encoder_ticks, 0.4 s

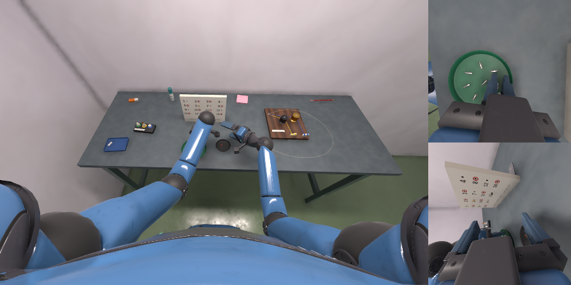R joints -1 7 94 54 -55 13, 623 -57 99, 65 68 -36, 0 -47 -88, 94. L joints -19 28 74 -22 -103 90, 590 127 25, 8 35 -93, 97 -23 0, 13. Torso joints 695. Camera 101 2 759, 55 2 -83, 3 -100 0
2035,2127,3121,2664,1424,2195,94,1835,2362,2892,1802,875,3077,13,695

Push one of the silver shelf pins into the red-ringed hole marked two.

2035,2127,3121,2664,1424,2195,94,1835,2362,2882,1803,883,3087,13,695
